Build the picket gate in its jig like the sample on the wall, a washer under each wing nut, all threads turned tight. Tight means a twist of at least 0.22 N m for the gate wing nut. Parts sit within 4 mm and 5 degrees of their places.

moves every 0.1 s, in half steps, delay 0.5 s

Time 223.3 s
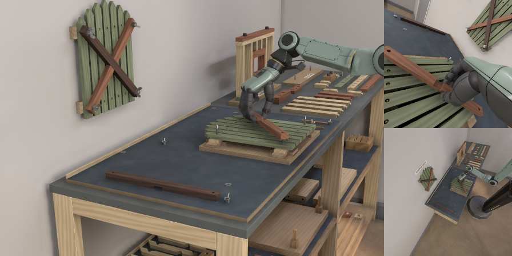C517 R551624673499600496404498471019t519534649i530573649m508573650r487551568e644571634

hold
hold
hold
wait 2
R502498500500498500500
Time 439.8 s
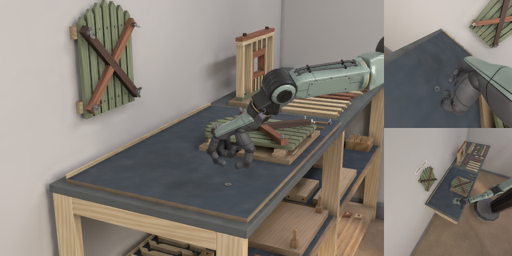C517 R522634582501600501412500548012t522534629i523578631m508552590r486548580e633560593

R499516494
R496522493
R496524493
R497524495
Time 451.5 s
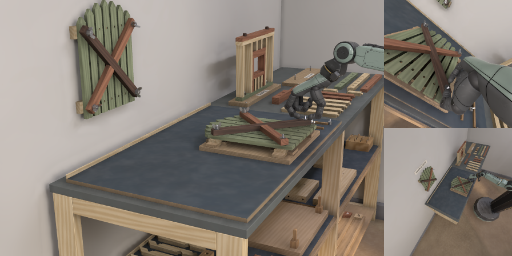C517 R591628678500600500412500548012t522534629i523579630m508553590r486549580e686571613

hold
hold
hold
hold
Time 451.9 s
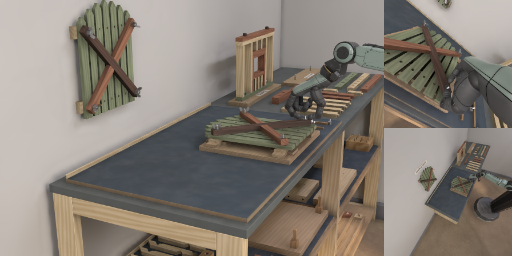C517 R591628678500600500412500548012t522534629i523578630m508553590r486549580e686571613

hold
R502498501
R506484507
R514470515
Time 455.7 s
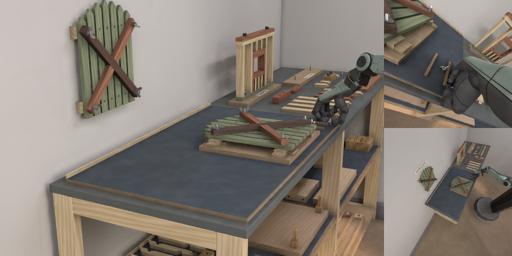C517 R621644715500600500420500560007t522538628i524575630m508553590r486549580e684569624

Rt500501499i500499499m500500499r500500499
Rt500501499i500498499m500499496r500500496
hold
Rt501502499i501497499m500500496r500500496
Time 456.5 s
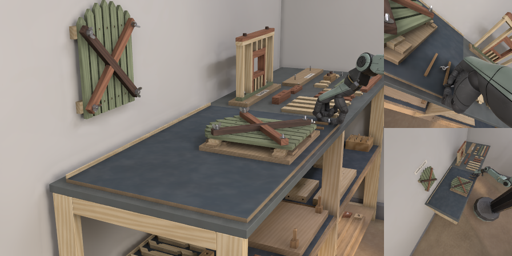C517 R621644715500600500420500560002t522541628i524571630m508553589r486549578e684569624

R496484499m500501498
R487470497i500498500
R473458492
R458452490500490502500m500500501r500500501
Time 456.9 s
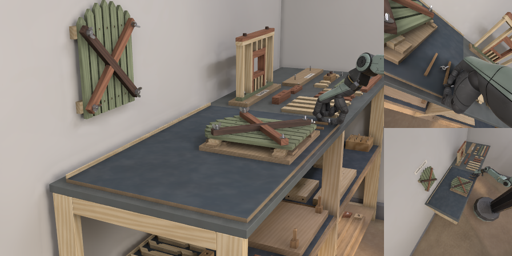C517 R622645715500600500420500560001t523541628i525571630m508552583r486549574e684569624

R447448486500474500500
R440450482500460500500
R439456478500450500500
R441464469498442500500i500497499
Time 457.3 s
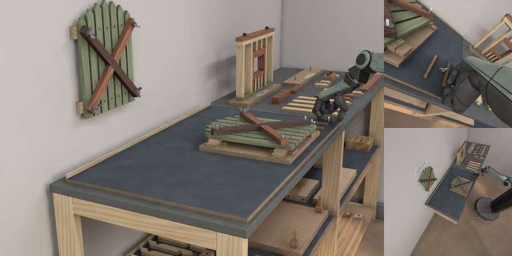C517 R621642714500600500420501560001t523541628i525570630m508553581r486550572e684570624

R445472462498440500500
R448480457498442500500t500503499m500500499r500500499
R453486454498442500500
R459492451498440500500
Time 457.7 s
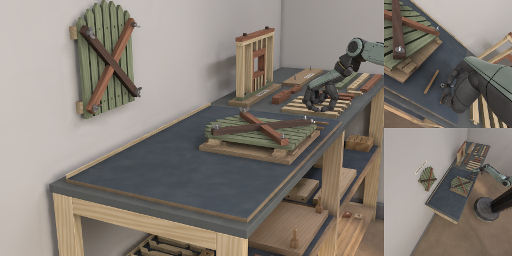C517 R610631711500600501411500546001t523541628i524571631m508553581r486550573e681569627

R462496448498440500500
R462498448498442500500
R464498447498442500500
R467500449498442500500
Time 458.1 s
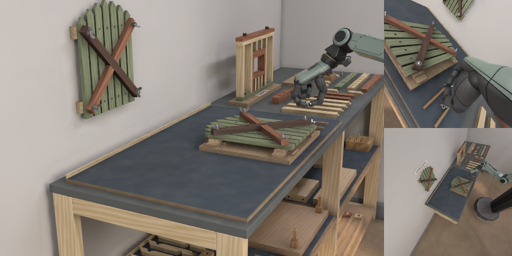C517 R597624703501600501400501504001t523541628i524570631m508553581r486550573e674566635

R467500449498442500500
R466500447498442500500
R468500446498442500500
R470498446498442500500
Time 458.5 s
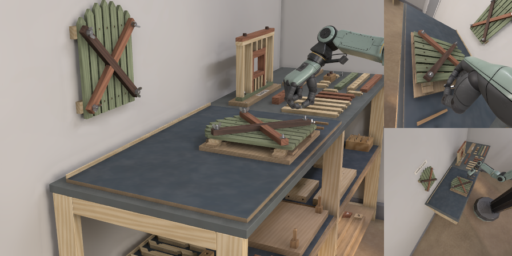C517 R589623692501600501408501460001t522541628i524570631m508553580r486550572e667562641

R471498443498442500500
R475498442500442500500
R477498440500442498500
R476498438500442498500
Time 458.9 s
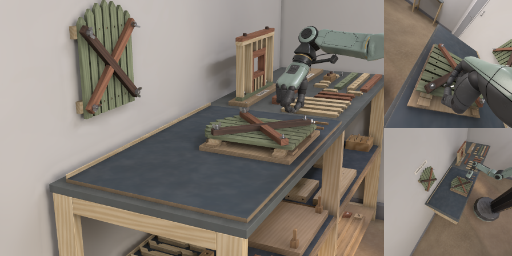C517 R582623682500600501431501428001t522541628i524570631m508553580r486550572e656557645

R478496435500442500500
R481496433498444500500
R483496430498444500500
R484496426500444500500
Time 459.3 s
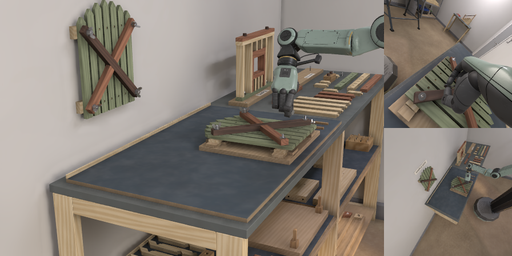C517 R575623668500600501474500403001t522541628i524570631m508553580r486550572e644551646

R483496422500446500500
R483500424500460498500
R483502432500482498500
R487506448500496500500
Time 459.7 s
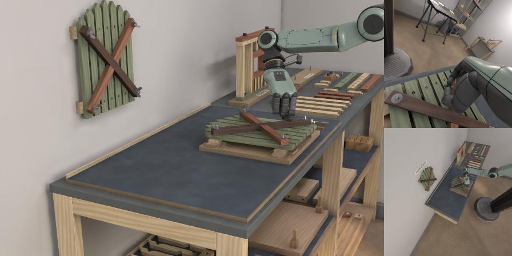C517 R570622654500600500518500402001t522541628i524570631m508553580r486550572e632545642

R493508465
R497508478
hold
hold
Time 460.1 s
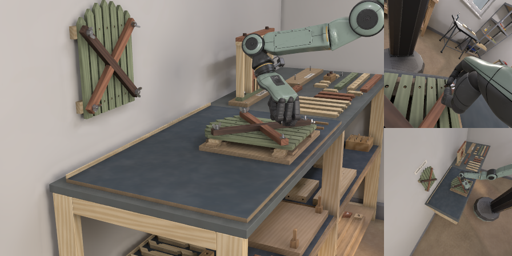C517 R566622637500600500554500416001t522541628i524570631m508553580r486550572e623540633

hold
R500500500
R500502500
R500506500
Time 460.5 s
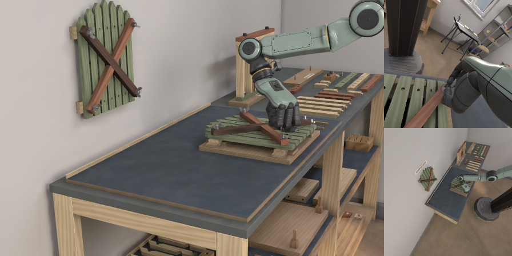C517 R564624629500600500556500417001t522541628i524570631m508553580r486550572e621540629

R500506500t501502500i501497498
R500506500
hold
R500502500
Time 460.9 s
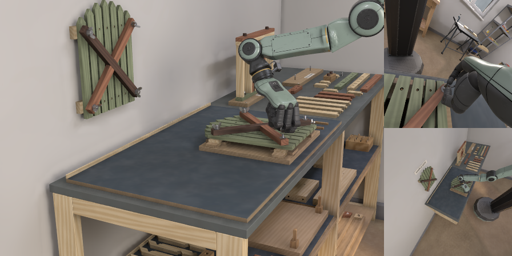C517 R564624628500600500555500417001t522541628i524570631m508553580r486550572e621540629

hold
R501502498
hold
R502500501
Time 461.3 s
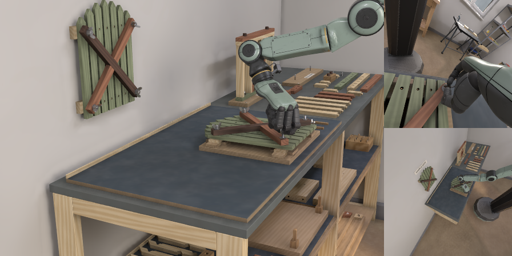C517 R564625628500600500555500417001t523541629i525570630m508553580r486550572e620539629

hold
R500502502
hold
R498504500
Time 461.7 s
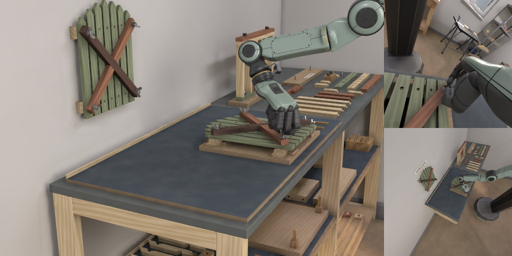C517 R564625628500600500555500417001t523541629i525570630m508553580r486550572e620539629

R500504498
hold
hold
R500500500
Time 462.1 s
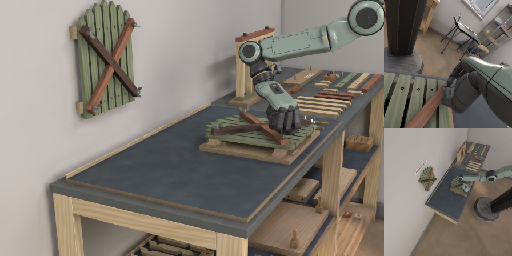C517 R564626629500600500555500417002t523541629i525570630m508553580r486550572e620539629

hold
R500502500
R500504500
R500506500t500504498i500498499
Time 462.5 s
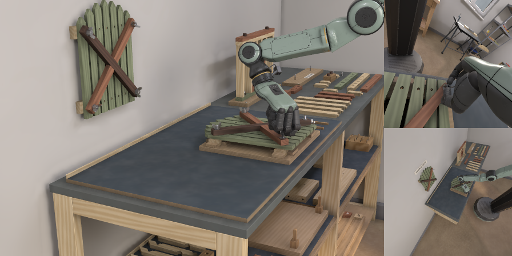C517 R564626628500600500555500417002t523541629i525570630m508553580r486550572e620539629

hold
R500502500500516500500
R500502500500544500500
R500502502500564500500
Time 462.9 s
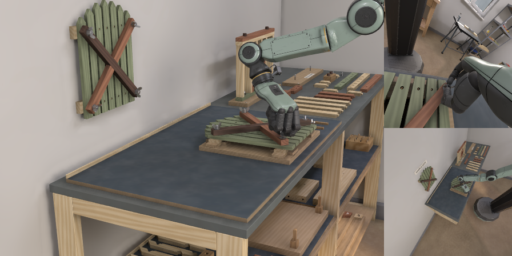C517 R564627628500600500555500417002t523541629i525570630m508553580r486550572e620539629

R500500502500574500500
R500500502500578502500
R500502502500584502500
R500502502499590502500
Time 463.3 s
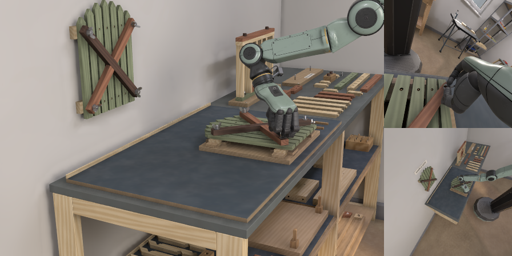C517 R564627628500600500547500412001t522541628i524570630m508553580r486550572e621539629

R500502502499590502500
R502500500500586500500
R502500500500582500500
R500502500500576502500
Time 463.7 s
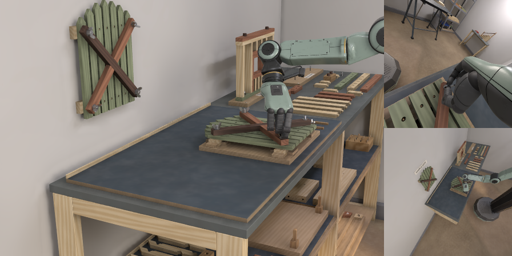C517 R564627629500600501493501400001t522541628i524570630m508553580r486550572e637552629

R500502500500572502500
R502500500500566502500
R500500500502562501500
R500502500502558501500
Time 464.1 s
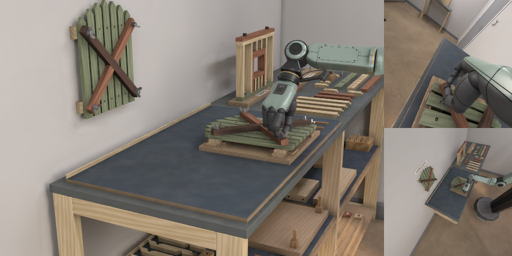C517 R564627629501600500433500426001t521541628i524570630m508553580r486550572e657564623

R500500500500542502500
R500500500500520502500
hold
hold
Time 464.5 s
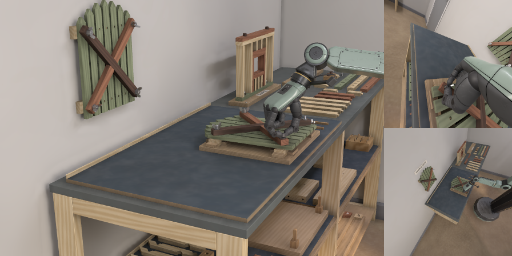C517 R564627630500600499405500469001t521541628i524570630m508553580r486550572e671569616

hold
Rt502503499
Rt501501500i500499500
Rt500499500i500499500
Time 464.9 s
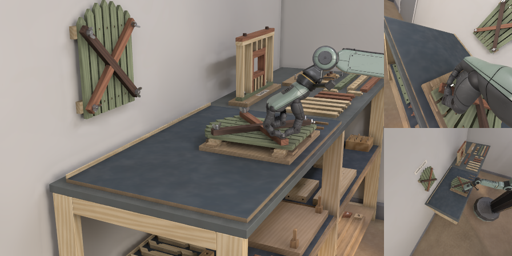C517 R564627630499600500400499494001t521541628i524570630m508553580r486550572e677570612

R500496500500500498500i500501500
R500492500t500499500
R501494498t500499500i500502500
R503496497t500498500i500502500
R503498497t500494502i499506500m500500501r500500501
Rt501491500i499509500m500500505r500499504
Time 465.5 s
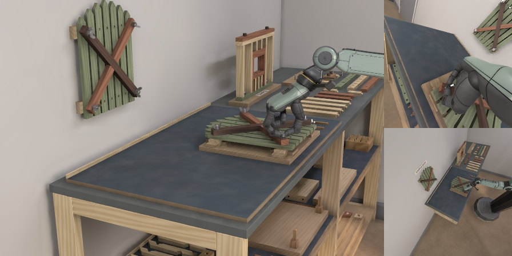C517 R564627630499600500400499494002t521540629i524571631m508553580r486550572e677570612

Rt501490499i498511500m500500507r500499506
Rt501491499i499511500m500500507r500499506
Rt499489504i498511503
R501500498t497488510i498509507m500500502r500500502
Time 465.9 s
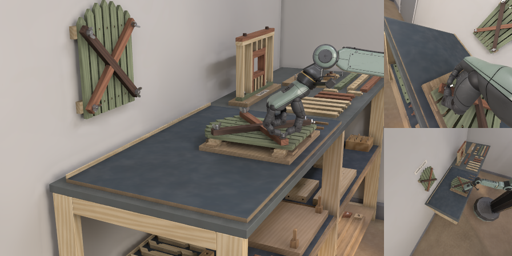C517 R565626629500600500400500494005t521539629i524573631m508553580r486550572e677570612

R503498497t496491511i498507509m500500501r500500501
R505498497t498496507
R507500496t498499502i499504504
R509500496t499499501
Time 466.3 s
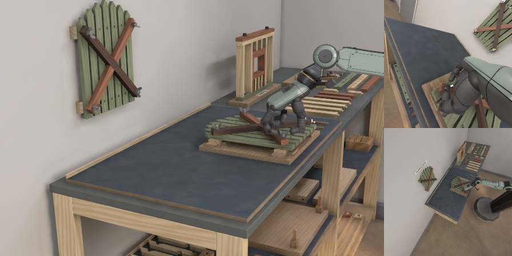C517 R565626629500600500400500494023t522527628i522586631m508553588r487548578e677570612

R509500496
R509500496t502499501
R509502496
R509498496
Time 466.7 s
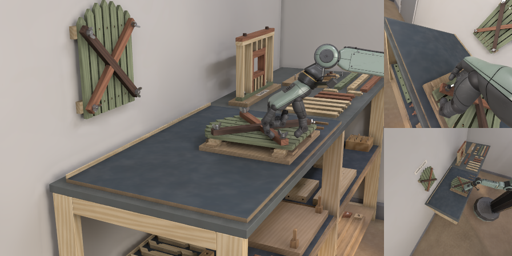C517 R566626628500600500400500494037t519517640i520594640m508553589r487548579e678570612

R511494495
R511492495
R512492497
R506494515500492500500
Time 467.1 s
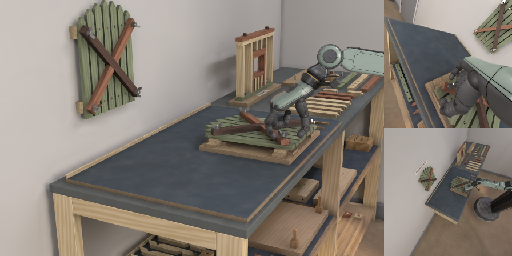C517 R568626628500600500400500494040t519516640i520597641m508553589r487548579e680570611

R499496535500486500500
R502498543500482500500
R516500539500482500500
R528500530500482500500
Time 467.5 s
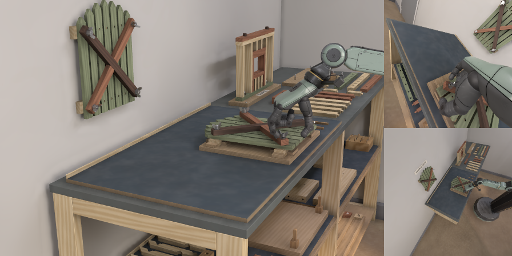C517 R570625627500600500400500494040t520516641i520597641m508553589r487548579e683571611

R537500516500482500500i500497500
R536500497502482500500
R529502483501482498500i500495501
R514502474500482498500
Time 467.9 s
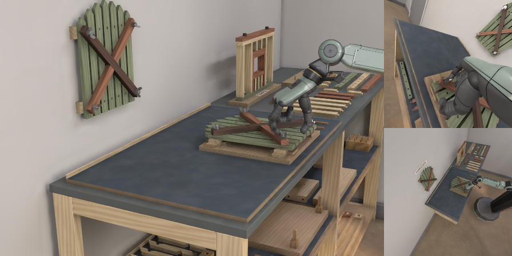C517 R571624633500600500401500483040t520516641i520598641m508553589r487548579e681570612

R500500467500482498500i500496500
R484502469500482498500
R469502477500482500500
R459502494500480500500i500502500
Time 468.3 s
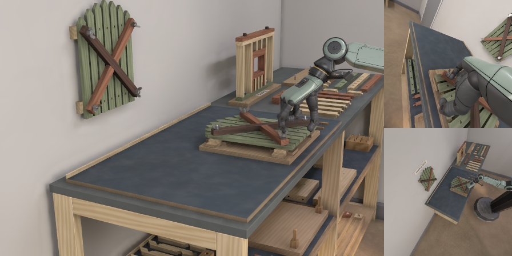C517 R578624635499600501405499470041t520516641i519599642m508553589r487548579e683571612

R455502511500480500500i500504500
R464500528500482498500i500505500
R475498541500484500500
R491498546500484500500i499504500
